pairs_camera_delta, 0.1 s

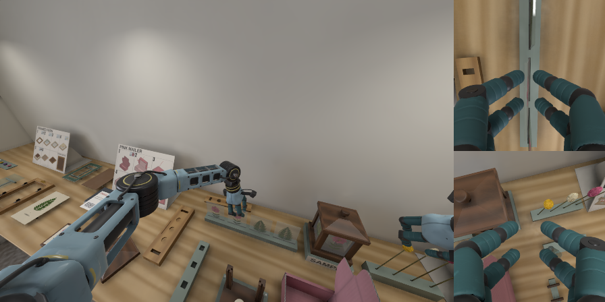R 479 222 376, 27 57 78, 83 28 -49, 23, tips 19 -19 131, 19 20 131, -19 20 131, -19 -20 131. L 56 271 676, 21 88 43, -34 48 -81, 8, tips 19 11 131, 19 -13 131, -19 -14 131, -19 14 131. Base. Head 21 30. Camera 1522, 0 -86 -51

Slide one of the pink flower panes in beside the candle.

R: position x=+0 y=+0 z=+0 grip=+1 thumb thumb_x=+0 thumb_y=+0 thumb_z=+0 index index_x=+0 index_y=+0 index_z=+0 middle middle_x=+0 middle_y=+0 middle_z=+0 ring ring_x=+0 ring_y=+0 ring_z=+0 | L: position x=+0 y=+0 z=+0 grip=-8 thumb thumb_x=+0 thumb_y=-6 thumb_z=-1 index index_x=+0 index_y=+5 index_z=+0 middle middle_x=+0 middle_y=+4 middle_z=+0 ring ring_x=+0 ring_y=-4 ring_z=+0 | base forward=+0 left=+0 turn_left=+0.0
